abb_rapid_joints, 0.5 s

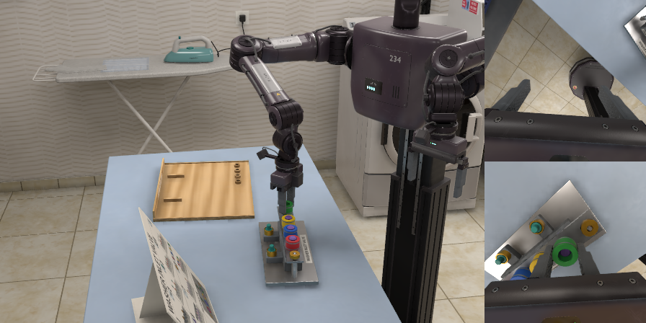R joints 92 30 -113 105 -68 -4 59, 422 -104 968, 0 0 -100, -97 -26 0, 37. L joints -12 129 15 119 -69 33 135, 401 346 1197, 0 0 -100, 0 -100 0, 110. Torso joints 859. Base. Camera 1603 1032 1861, -60 -68 -42, -74 67 -2
T_ROB_R: MoveAbsJ [92.0,29.7,-113.2,105.3,-68.1,-4.3,59.4], vmax, fine, tool0;
T_ROB_R: g_MoveTo 36.5;
T_ROB_L: MoveAbsJ [-11.7,129.0,15.4,119.4,-69.3,32.6,135.1], vmax, fine, tool0;
T_ROB_L: g_MoveTo 110.0;
Set_torso [858.5];
Set_base [0.0,0.0,0.0];

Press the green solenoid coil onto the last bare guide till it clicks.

T_ROB_R: MoveAbsJ [88.7,28.5,-114.6,101.6,-65.4,-6.2,57.0], vmax, fine, tool0;
T_ROB_R: g_MoveTo 27.1;
T_ROB_L: MoveAbsJ [-12.5,129.4,15.7,118.8,-69.0,32.8,135.0], vmax, fine, tool0;
Set_base [-0.1,0.1,0.0];
